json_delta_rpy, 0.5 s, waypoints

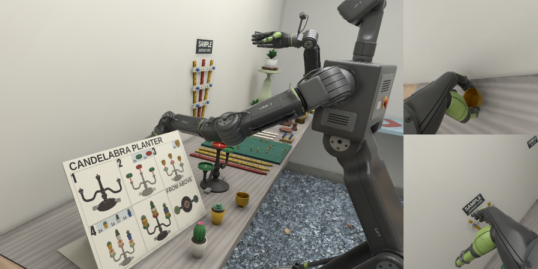R 505 -122 569, 62 75 -23, 78 -61 13, 96, tips 15 -12 123, 21 106 124, 4 106 125, -13 107 122, -28 104 102. L 642 414 35, -2 0 -100, -66 -75 1, 39, tips 15 -19 124, 24 -74 126, 6 -72 125, -10 -40 62, -21 -39 56. Base. Camera -260 1169 545, 60 -74 -29, -76 -65 9

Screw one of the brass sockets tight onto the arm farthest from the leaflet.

{"right": {"position": {"x": -0.1, "y": 0.4, "z": 0.1}}, "left": {"position": {"x": -7.1, "y": -44.3, "z": 37.4}, "rotation": {"roll": 0.2, "pitch": 0.1, "yaw": -0.9}, "grip": 0.25, "thumb": {"thumb_x": 1.9, "thumb_y": -20.0, "thumb_z": -4.4}, "index": {"index_x": -1.3, "index_y": 10.8, "index_z": -2.0}, "middle": {"middle_x": -0.2, "middle_y": 9.8, "middle_z": -3.0}, "ring": {"ring_x": 0.1, "ring_y": -0.4, "ring_z": -4.7}, "little": {"little_x": -0.2, "little_y": -0.6, "little_z": -3.6}}, "base": {"forward": -0.1, "left": 0.1, "turn_left": 0.0}}
